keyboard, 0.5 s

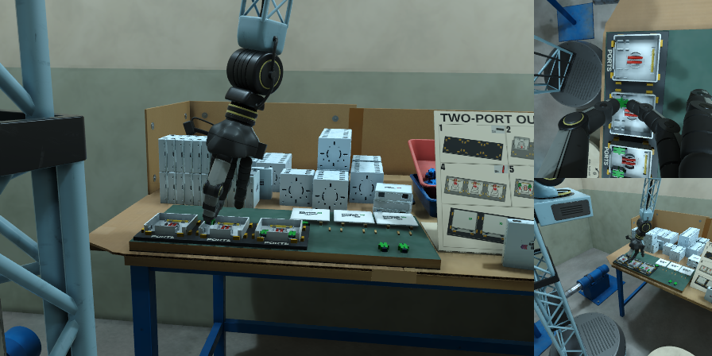R -103 260 910, -29 95 -11, 13 15 98, 10, tips 0 -18 176, 30 113 166, 0 16 179, -30 117 163. Base. Camera 339, 0 21 98, 100 -1 0

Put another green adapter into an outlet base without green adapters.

> a1 f7 s2 x10
